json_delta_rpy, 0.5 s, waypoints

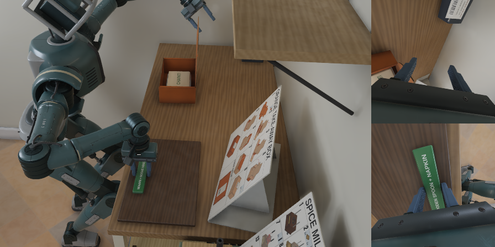R 323 -403 26, 0 0 -100, -99 11 0, 39. L 605 361 211, 61 -43 -66, 72 -5 70, 75. Base. Camera 423 -1293 968, 4 77 -63, 100 -5 1

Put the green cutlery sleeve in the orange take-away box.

{"right": {"position": {"x": 0.0, "y": 0.0, "z": 3.6}, "rotation": {"roll": 0.0, "pitch": -0.1, "yaw": 0.0}, "grip": 0.28}, "left": {"position": {"x": -0.4, "y": -0.1, "z": 0.3}}, "base": {"forward": -0.5, "left": 0.2, "turn_left": 0.0}}
